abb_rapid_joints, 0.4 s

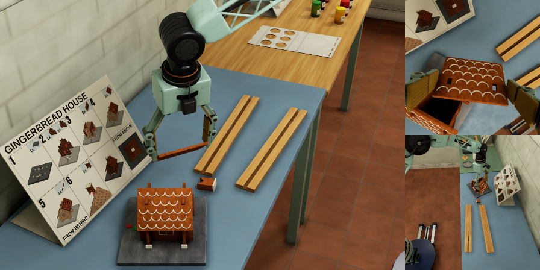R joints -35 52 68 -12 60 84, 862 511 197, 12 -14 -98, -68 -73 2, 136. Torso joints 155. Base. Camera 367 1457 993, 34 -74 -58, -91 -41 -1
MoveAbsJ [-35.1,52.1,68.0,-11.9,59.5,84.2], vmax, fine, tool0;
g_MoveTo 135.5;
Set_torso [155.0];
Set_base [0.0,0.0,0.0];

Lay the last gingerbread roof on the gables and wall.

MoveAbsJ [-37.2,58.8,55.9,-9.8,67.1,106.5], vmax, fine, tool0;
g_MoveTo 133.7;
Set_base [0.1,0.0,0.0];
